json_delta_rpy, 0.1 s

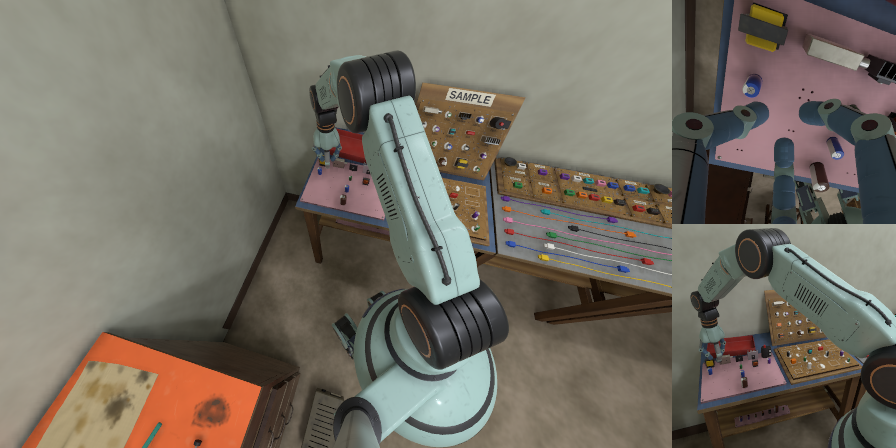R 590 -135 83, 0 0 -100, -87 -50 0, 29, tips 0 -23 146, 20 11 146, -20 11 146. Base. Head -32 61. Camera 28 176 728, 41 -26 -87, -53 -85 0

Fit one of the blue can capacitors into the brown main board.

{"arm": {"position": {"x": 4.7, "y": 4.9, "z": -12.5}, "rotation": {"roll": 0.1, "pitch": 0.0, "yaw": -0.5}}}
